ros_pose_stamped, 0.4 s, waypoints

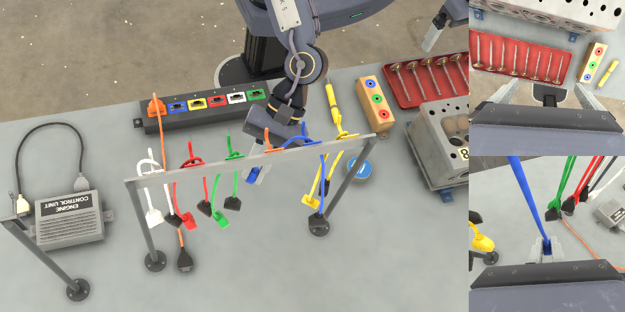R 613 -435 141, 46 -56 -69, -63 -75 19, 15. L 459 86 172, 0 0 -100, 0 -100 0, 110. Camera 951 -646 953, -42 21 -88, 35 94 5
right_pose: {position: {x: 0.6126, y: -0.4352, z: 0.1414}, orientation: {x: 0.876, y: -0.279, z: 0.329, w: 0.215}}
right_gripper: {position: 0.0150}
left_pose: {position: {x: 0.4595, y: 0.0857, z: 0.1724}, orientation: {x: -1.000, y: 0.000, z: 0.001, w: 0.001}}
left_gripper: {position: 0.1100}

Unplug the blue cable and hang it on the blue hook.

right_pose: {position: {x: 0.6146, y: -0.4313, z: 0.1334}, orientation: {x: 0.875, y: -0.284, z: 0.330, w: 0.210}}
right_gripper: {position: 0.0000}
left_pose: {position: {x: 0.4594, y: 0.0855, z: 0.1725}, orientation: {x: -1.000, y: 0.000, z: 0.000, w: 0.000}}
